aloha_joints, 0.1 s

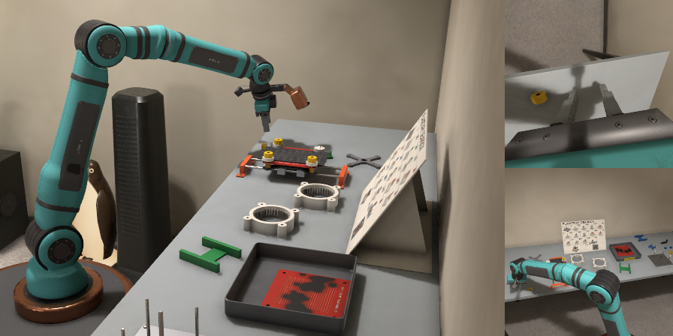R joints -20 13 95 13 53 35, 790 309 68, 24 27 -93, 31 89 34, 40. Base. Camera 226 -1702 687, 23 91 -35, 97 -24 2
[-0.351, 0.234, 1.653, 0.220, 0.934, 0.610, 0.36, 0.000, 0.000, 0.000]

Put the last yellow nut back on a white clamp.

[-0.316, 0.255, 1.590, 0.028, 1.257, 0.795, 0.36, 0.000, 0.000, 0.000]
